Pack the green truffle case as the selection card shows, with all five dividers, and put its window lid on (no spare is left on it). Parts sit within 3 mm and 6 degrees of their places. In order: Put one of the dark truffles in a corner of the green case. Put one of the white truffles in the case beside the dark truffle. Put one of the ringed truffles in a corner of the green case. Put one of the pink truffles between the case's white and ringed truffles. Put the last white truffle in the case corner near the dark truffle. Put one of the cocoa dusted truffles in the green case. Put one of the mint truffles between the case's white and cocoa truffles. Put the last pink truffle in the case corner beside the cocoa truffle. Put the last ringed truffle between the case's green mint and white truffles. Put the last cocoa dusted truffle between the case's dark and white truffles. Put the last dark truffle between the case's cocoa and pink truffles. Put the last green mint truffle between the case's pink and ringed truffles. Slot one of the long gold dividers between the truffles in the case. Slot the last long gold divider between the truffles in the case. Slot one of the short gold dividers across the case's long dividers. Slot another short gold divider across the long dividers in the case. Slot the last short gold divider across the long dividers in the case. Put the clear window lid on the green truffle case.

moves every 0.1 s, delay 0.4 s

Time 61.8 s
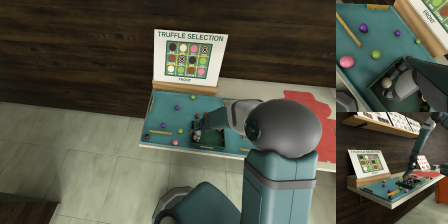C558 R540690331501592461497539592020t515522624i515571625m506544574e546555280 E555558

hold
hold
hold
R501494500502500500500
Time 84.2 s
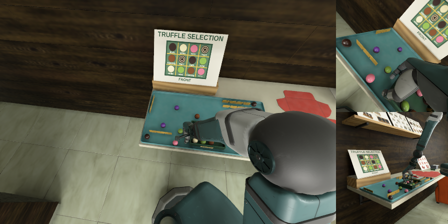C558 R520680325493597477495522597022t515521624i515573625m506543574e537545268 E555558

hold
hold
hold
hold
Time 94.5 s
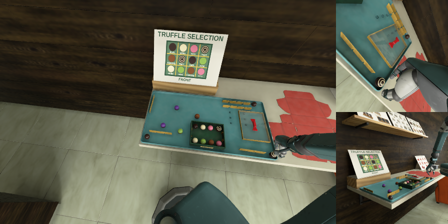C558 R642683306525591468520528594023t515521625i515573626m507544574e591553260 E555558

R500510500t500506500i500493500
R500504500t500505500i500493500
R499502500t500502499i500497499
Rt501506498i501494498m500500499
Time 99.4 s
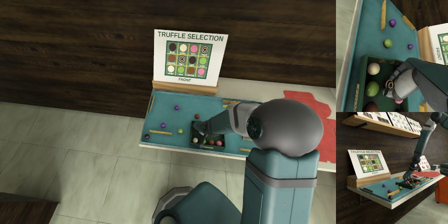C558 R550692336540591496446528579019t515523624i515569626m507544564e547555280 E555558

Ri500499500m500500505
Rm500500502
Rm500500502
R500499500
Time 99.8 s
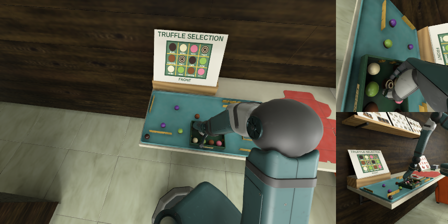C558 R550692336540591496446528579019t515523624i515571626m506544570e547555280 E555558

R500496500
R500491500
R500482500
R500475499500501500500t500499500
R502474498498504501500
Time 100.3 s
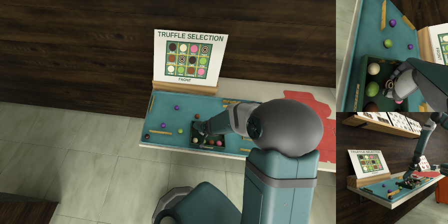C558 R550692337540591496446528579019t515523624i515571626m506543574e547555280 E555558

R505478496497507503500
R508487495495511504500
R510495493493513505500
R511499493493515505500
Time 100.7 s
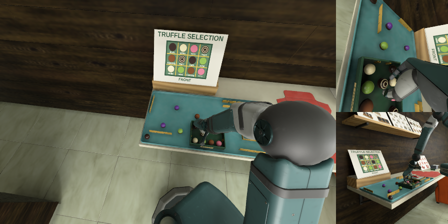C558 R549684336540591496446527580019t515523624i515571626m506543574e547550275 E555558

R512500492493516505500
R512501491493515504500
R511501492494515504500
R511501492494516504500
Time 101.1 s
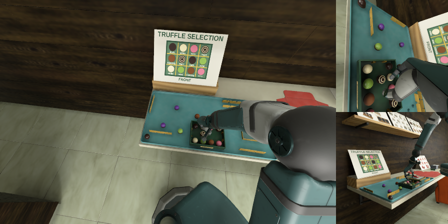C558 R552678334534593484457530585019t515523624i515571626m506543574e549547271 E555558

R512501492493516504500
R512501492493516504500
R511500492494516503500
R511501491494516503500
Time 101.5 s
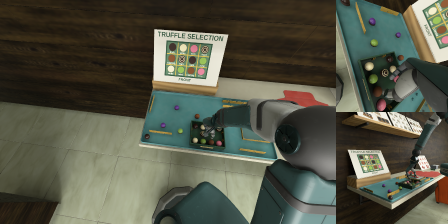C558 R556678330521592468476537590019t515523624i515571626m506543574e552547271 E555558

R511501491494515503500
R511501492494515502500
R510502493494513502500
R507506495496509501500
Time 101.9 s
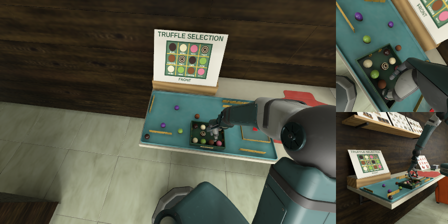C558 R560679325506589456496545589019t515523624i515571626m506543574e555548271 E555558

R503511497498505501500
R501513499
R501514499
R501514500
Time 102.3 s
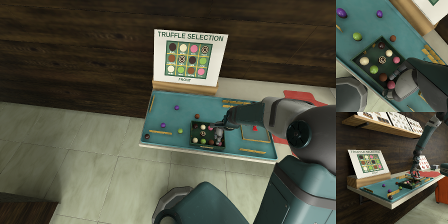C558 R564679322492585448513553584019t515523624i515571626m506543574e558549272 E555558

R500513500
R501508499500501500500
R503503498
hold
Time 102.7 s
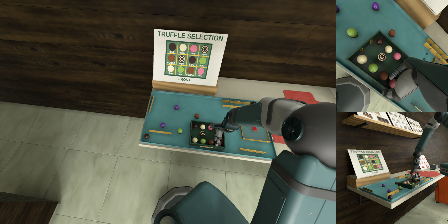C558 R565685321489584446517555582019t515523624i515571626m506543574e559552275 E555558

hold
hold
R499494500
R499488500
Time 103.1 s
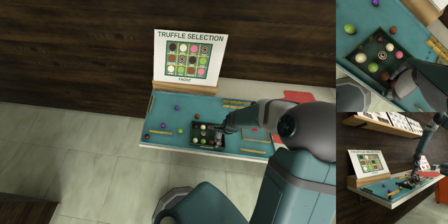C558 R565688320488584446518555582019t515523624i515571626m506543574e560554278 E555558

R499482500501500500500
R499480500503499499500
R499482499508499498500
R499484498513500497500
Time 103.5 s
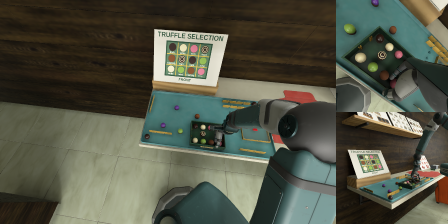C558 R565687320489584447518555582019t515523624i515571626m506543574e560553277 E555558

R499486497516500497500
R499487499517500497500t500498500i500502500
R495490508516499497500
R491495518514497498500
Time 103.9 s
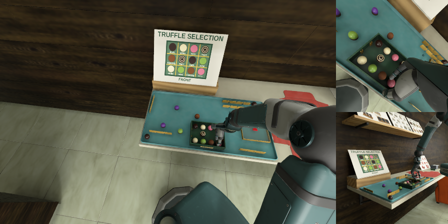C558 R565680321490587452517549585019t515523624i515571626m506543574e559547270 E555558

R486501531511495498500
R481504541510494499500
R479506545509494499500
R479506545509494499500
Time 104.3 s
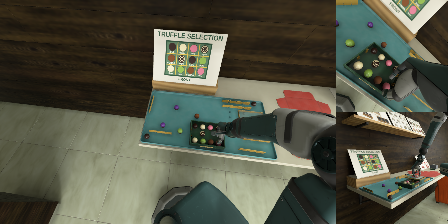C558 R564674323495597475519526595021t515521624i515572626m506543574e556541262 E555558

R479508545508495499500
R479510545506495500500
R481511543505496500500
R483511537503497500500
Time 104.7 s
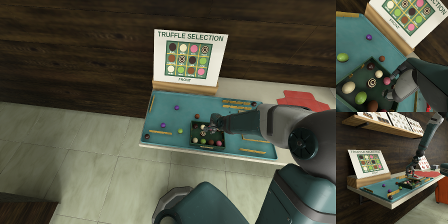C558 R558676339499599489511511599022t515521624i515572626m506543574e553546269 E555558

R487508527502498500500
R492505517
R496502507501499500500
hold
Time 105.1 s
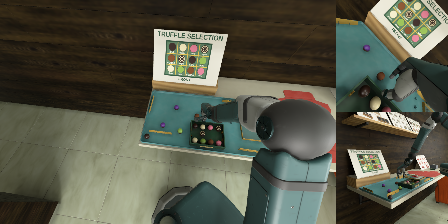C558 R549680359500600498504502600022t515521624i515572626m506543574e550555280 E555558

R500500500
hold
R500501500
R501506500
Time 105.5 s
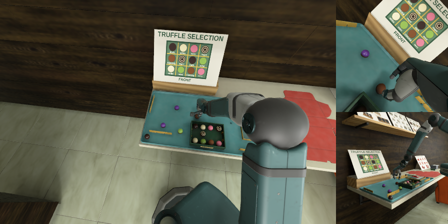C558 R546682367500600500501500600022t515521624i515572626m506543574e548560284 E555558

R501512501
R501519501
R501522500t501505500i500494499
R501518500
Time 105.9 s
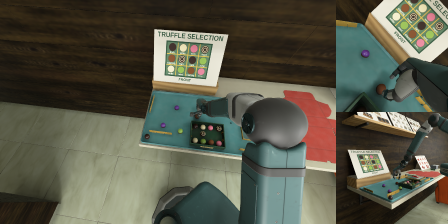C558 R546683368500600500501500600022t515521624i515572626m506543574e548560285 E555558

R501511500t500505500i500494500
Rt500504500i500496500
Rt500499500i500499500
Rt500503499i500497499
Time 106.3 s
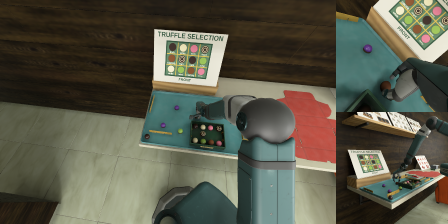C558 R546691368500600500501500600019t515523624i515570625m506543574e549565288 E555558

Rt501506499i501494499m500500497
R500499500i501495499
R500494500t501506499i501494499m500500497
R500486499t500507499m500500497
R500474498m500500497
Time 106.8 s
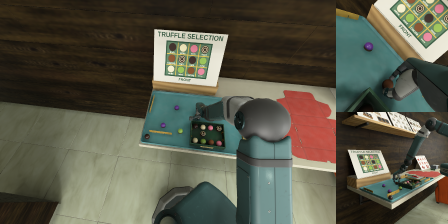C558 R546693368500600500501500600014t515526624i515566625m506543574e549567289 E555558

R499465496m500500497
R497468487
R495477476i500493498m500500497
R492489463499499500500
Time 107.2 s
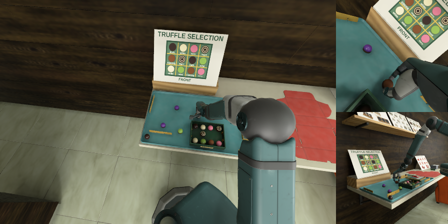C558 R546689368500600500501500600013t515527624i516566625m506544570e549565288 E555558

R490499455499498500500
R489505454500497500500m500501499
R490507459
R493507470499498500500
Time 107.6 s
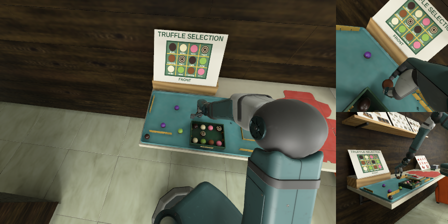C558 R544676360500600501501499600013t515527624i515566625m507544566e548555279 E555558

R495506482
R497503492
hold
R500500499
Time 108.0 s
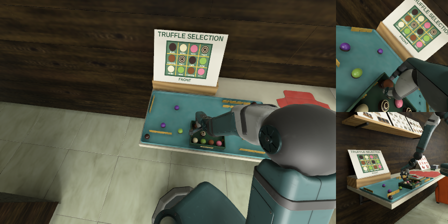C558 R540678341500600501497499600013t515527624i515565625m507544565e546548272 E555558

hold
R500501500
R500507500
R500514500
R499522499
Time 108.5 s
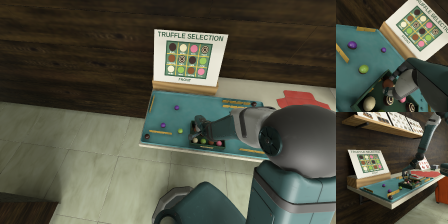C558 R539680338500600500496500600013t515527624i515565625m507544565e546547272 E555558

R499525500
R500520500
R500512500t501505499i501496499
Rt500502500i500499500
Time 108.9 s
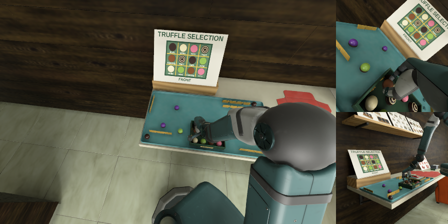C558 R539684338500600500496500600013t515527624i515565625m507544565e546549274 E555558

R500501499t500499500i500501500
Rt500497500i500503500
Rt500496500i500503500
hold
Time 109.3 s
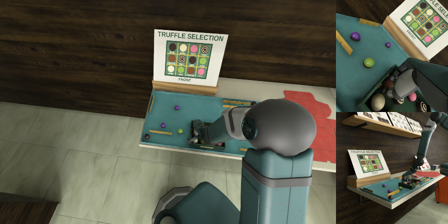C558 R539691338500600500496500600013t515527624i515566625m507545565e545555280 E555558

Rm500500502
Rm500499504
Rm500499504
Rm500500502
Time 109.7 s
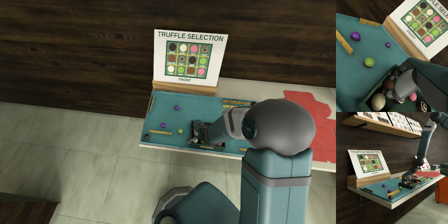C558 R539692338500600500496500600018t515524625i515569625m507545565e545556280 E555558

Rm500500501
Rm500500501
hold
R500499500t500501500m500500502
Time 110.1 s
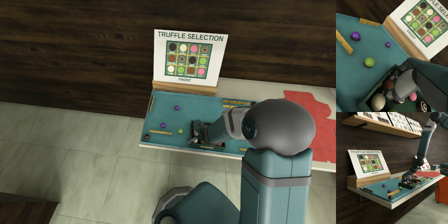C558 R539692338500600500496500600019t515523625i515570625m507544569e545556280 E555558

R500493500m500500502
R500485500m500500502
R498475499500499500500m500500502
R493469499t500497500i500503500m500500502
R480474499500497502500m500500502
R466484498500496503500m500500502
R455493498500494503500
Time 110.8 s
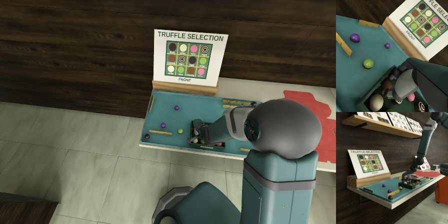C558 R539688338500600500496500600018t515523625i515570625m507543571e545553278 E555558

R449497497500493504500
R446498496499494504500
R445499497499493504500
R445501497499493504500
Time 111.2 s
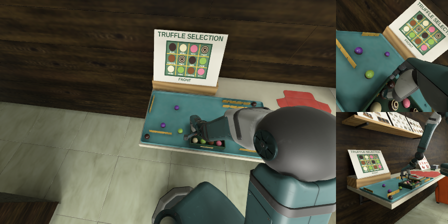C558 R531678338498600500492500600022t515521625i515573625m507543573e542546270 E555558

R444502496499493504500
R444504496499492503500
R445507496500492502500
R449509496500492502500
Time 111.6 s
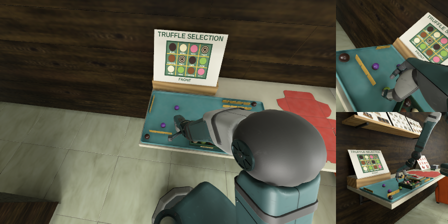C558 R508677337493600499482500598022t515521625i515573625m507543574e533547269 E555558

R454510496500493501500
R466508497500495501500
R478505497500497501500
R489502498
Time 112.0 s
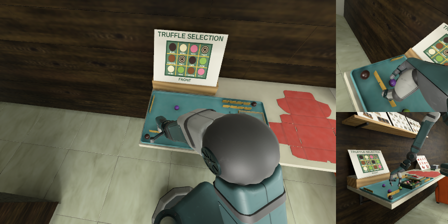C558 R485679336489599496471500596023t515521625i515573625m507543574e523551270 E555558

R496500499500499500500
hold
hold
R499506499
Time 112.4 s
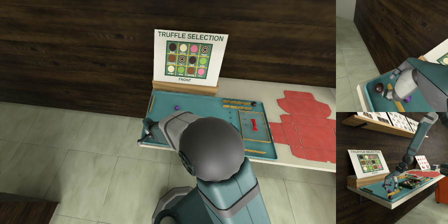C558 R470682335488599495463500593023t515521625i515573625m507543574e515556272 E555558

R498513499
R498519499
R499522499t500507500i500495500
R499518499501500500500
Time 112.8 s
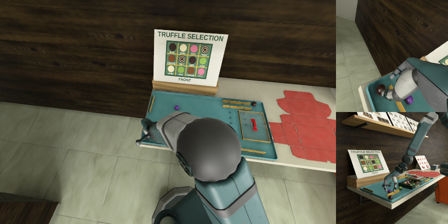C558 R469682335489599495462500593023t515521625i515573625m507543574e515556272 E555558

R499511500i500494500
Rt500500499i500494500
R501501500500500500500t500499500i500497500
Rt500505499i500496499m499500499
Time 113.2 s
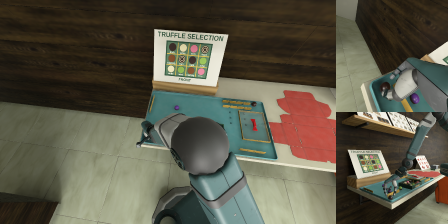C558 R469690334488599494462501593021t515522625i515572625m507543574e512561275 E555558

Rt501509498i501495498m500500497
R500499499
R500493500t500508499i501494499m500500497
R500485500t500507499m500500497
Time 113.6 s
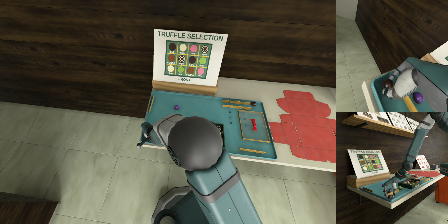C558 R468693334488599495462500592015t515525624i515566626m507543574e511563276 E555558

R502472500m500500497
R505463500500501500500i501493498m500500497
R517467500500503500500
R531477500500505500500m500500497
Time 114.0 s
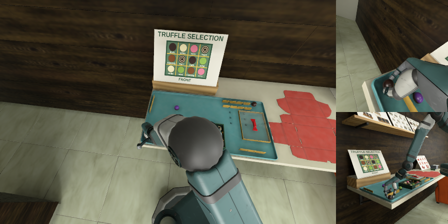C558 R468692334488599495462500592012t515528624i515567625m507543571e511563276 E555558

R543488500500508500500
R551495501500510500500
R555498501500511500500m500501499
R556498501499511499500
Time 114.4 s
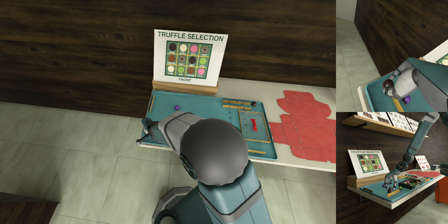C558 R472678334488599496464500593012t515528624i515566625m507543567e517553270 E555558

R557498501499511499500
R558498501500512499500
R558499502500513500500
R557500502500513500500
